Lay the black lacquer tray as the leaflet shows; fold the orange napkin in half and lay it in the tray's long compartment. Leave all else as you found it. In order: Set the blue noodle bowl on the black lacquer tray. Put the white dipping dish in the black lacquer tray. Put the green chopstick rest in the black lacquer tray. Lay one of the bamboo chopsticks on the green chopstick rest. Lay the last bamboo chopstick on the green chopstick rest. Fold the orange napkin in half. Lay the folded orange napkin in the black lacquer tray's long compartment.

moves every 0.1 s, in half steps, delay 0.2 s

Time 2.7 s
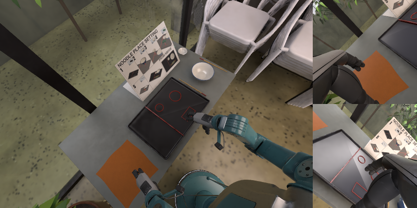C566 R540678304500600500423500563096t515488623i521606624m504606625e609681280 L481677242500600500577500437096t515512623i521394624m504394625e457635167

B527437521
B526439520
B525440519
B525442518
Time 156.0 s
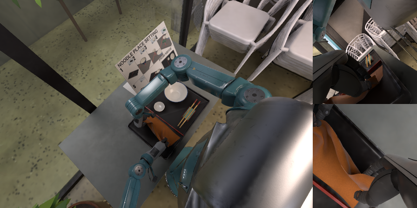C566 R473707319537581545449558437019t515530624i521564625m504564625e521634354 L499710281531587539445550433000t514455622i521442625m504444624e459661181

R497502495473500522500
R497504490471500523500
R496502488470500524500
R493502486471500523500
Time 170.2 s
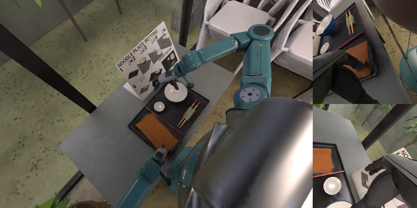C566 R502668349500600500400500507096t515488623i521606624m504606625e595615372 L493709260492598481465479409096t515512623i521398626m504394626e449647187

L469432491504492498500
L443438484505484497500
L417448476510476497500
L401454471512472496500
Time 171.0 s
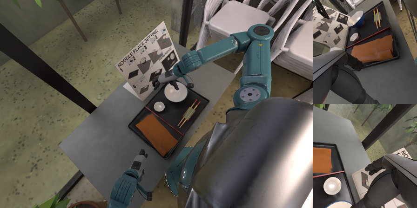C566 R502668348500600500400500507096t515488623i521606624m504606625e595615372 L470686252499599489486489402096t515512623i521398626m504394626e449630163

L417466476510476502500
L440474483507482501500
L461484488504490500500
L479492495503494501500
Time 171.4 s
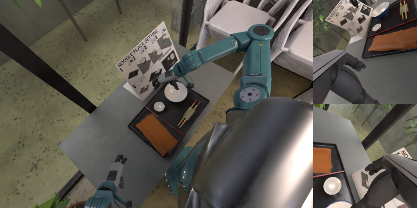C566 R502668349500600500400500507096t515488623i521606624m504606625e595615372 L449678246500600498505498400096t515512623i521398626m504394626e454624151

hold
hold
hold
hold
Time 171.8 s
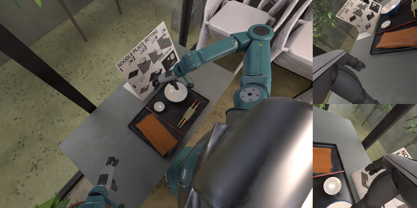C566 R502668349500600500400500507096t515488623i521606624m504606625e595616372 L444675245500600500511500401096t515512623i521398626m504394626e455623149

L512506505497504499500
L526512512496510500500e489500514
L545520518496516500500
L560526526494520501500
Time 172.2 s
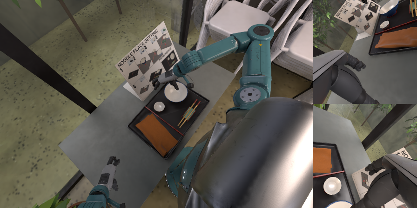C566 R502668349500600500400500507096t515488623i521606624m504606625e595616372 L446676245500600499508499400096t515512623i521398626m504394626e455623150

L579534532491526500500
L591538540489530501500
L596542541489532501500
L596542541487534502500
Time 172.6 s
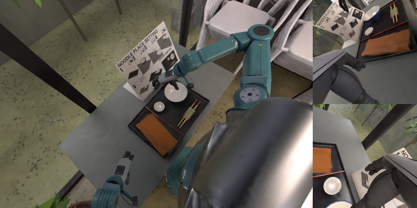C566 R502668349500600500400500507096t515488623i521606624m504606625e595616372 L460683251499600494491494401096t515512623i521398626m504394626e451626157

L599542542488534504500e481534601
L596542541490532503500e490534606
L588540537493528504500
L573540531493524504500
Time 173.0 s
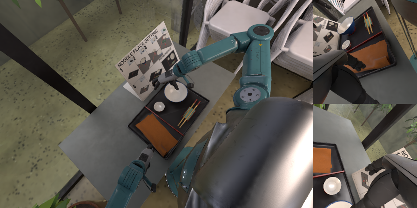C566 R502668349500600500400500507096t515488623i521606624m504606625e595615372 L481692260495599485467484407096t515512623i521398626m504394626e445634177

L553544521495518503500
L531550514498510501500
L514548506500504500500
L504544500500502500500
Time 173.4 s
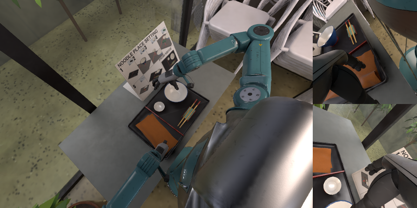C566 R502668349500600500400500507096t515488623i521606624m504606625e595616372 L495701266490598482453479414096t515512623i521398626m504394626e446642195

L500534500
L500524500
L502510508
L505502515
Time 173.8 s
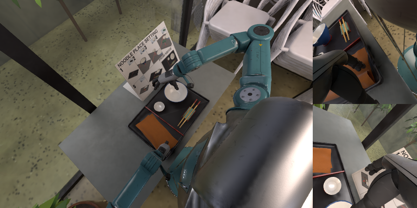C566 R502668349500600500400500507096t515488623i521606624m504606625e595615372 L496710267490598481452479415096t515512623i521398626m504394626e449647196

L507502519m500498500
L507502519
L507502519
L506502521m500497499
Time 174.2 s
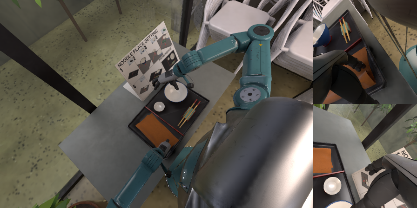C566 R502668349500600500400500507096t515488623i521606624m504606625e595615372 L497710270490598482452479415096t515512623i521398626m504395626e450648199

L508502521
L507502519
L507502519m499497500
L506498517
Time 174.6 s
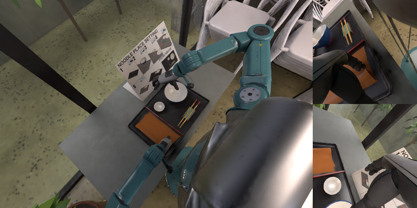C566 R502668349500600500400500507096t515488623i521606624m504606625e595615372 L499711274490598482452479415096t515512623i521398626m504394625e451649203

L504488512
L500472504
L497450499m500501500e485470505
L491436495500498500500m501502500e479462499
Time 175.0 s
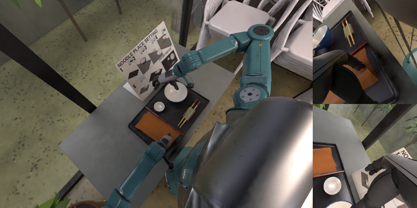C566 R502668349500600500400500507096t515488623i521606624m504606625e595616372 L500709277490598481452479415096t515512623i521398626m503392625e451649207

L472436485502490499500e478462473
L450442471505484497500e476464443
L430454459507478496500
L415464451507474496500
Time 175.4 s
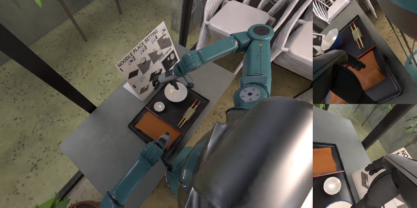C566 R502668349500600500400500507096t515488623i521606624m504606625e595615372 L495696275491598483456480412096t515512623i521398626m504393625e448642205

R500500500 L410468449509472496500
L410468449509472496500
L412468448508472498500
L411468446508472498500
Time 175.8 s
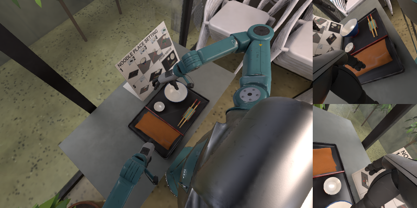C566 R502668349500600500400500507096t515488623i521606624m504606625e595616372 L478688264497599488474488404096t515512623i521398626m504393625e445636184

L411468446508472498500
L412470448509472500500
L420472455509476500500
L431476460507478501500
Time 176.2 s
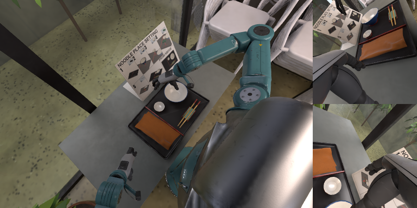C566 R502668349500600500400500507096t515488623i521606624m504606625e595616372 L459681253500600495494495400096t515512623i521398626m504393625e449629162

L450482471504484500500
L466490481503490501500
L482496491
L496498496500498500500
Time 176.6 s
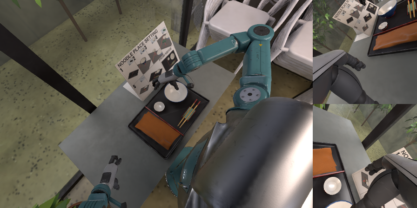C566 R502668349500600500400500507096t515488623i521606624m504606625e595616372 L446676245500600500509500400096t515512623i521398626m504393625e455624151

hold
hold
hold
hold
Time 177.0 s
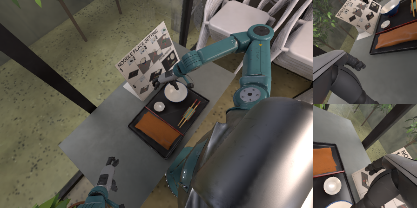C566 R502668349500600500400500507096t515488623i521606624m504606625e595616372 L444675244500600500510500401096t515512623i521398626m504393625e455624149

hold
hold
hold
hold
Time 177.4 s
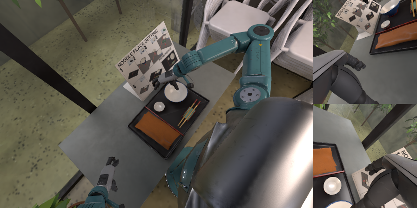C566 R502668349500600500400500507096t515488623i521606624m504606625e595616372 L444675244500600500510500401096t515512623i521398626m504393625e455624149

hold
hold
hold
hold
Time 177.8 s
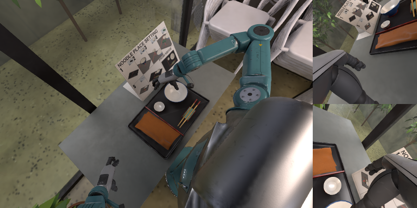C566 R502668349500600500400500507096t515488623i521606624m504606625e595616372 L444675244500600500510500401096t515512623i521398626m504393625e455624149

done
